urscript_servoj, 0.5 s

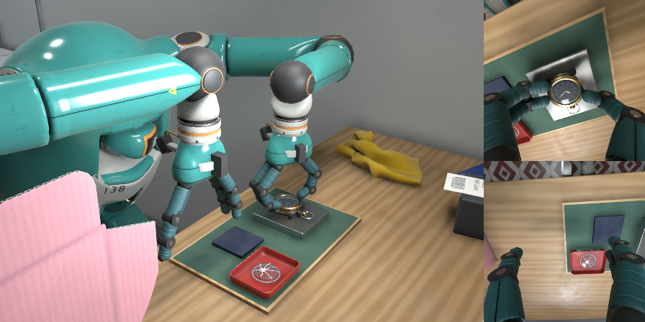R joints 128 68 -76 115 106 -92 -15, 458 -134 98, 0 -1 -100, -1 100 -1, 126, tips 0 -75 146, 12 74 147, -12 74 147. L joints 116 58 -69 112 -85 94 147, 469 93 40, 1 2 -100, 40 92 2, 44, tips 0 34 131, 12 -28 130, -12 -28 130. Torso joints 309. Base. Camera 870 -577 501, -54 72 -44, 79 61 2
servoj([2.2381, 1.1943, -1.3276, 2.0059, 1.8564, -1.6013, -0.2563]) # right
rq_move(0) # right
set_thumb([0.000, -0.075, 0.146]) # right
set_index([0.012, 0.074, 0.147]) # right
set_middle([-0.012, 0.074, 0.147]) # right
servoj([2.0253, 1.0075, -1.2002, 1.9588, -1.4861, 1.6490, 2.5710]) # left
rq_move(166) # left
set_thumb([0.000, 0.034, 0.131]) # left
set_index([0.012, -0.028, 0.130]) # left
set_middle([-0.012, -0.028, 0.130]) # left
set_torso([0.309])
set_base([0.000, 0.000, 0.0000])

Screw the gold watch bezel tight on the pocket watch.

servoj([2.2467, 1.1959, -1.3231, 2.0040, 1.8626, -1.6085, -0.2563]) # right
servoj([2.0117, 1.0182, -1.1726, 1.9711, -1.4926, 1.6582, 1.5671]) # left
rq_move(195) # left
set_thumb([0.000, 0.019, 0.125]) # left
set_index([0.012, -0.017, 0.126]) # left
set_middle([-0.012, -0.017, 0.127]) # left
set_torso([0.305])
set_base([0.000, 0.000, -0.0001])
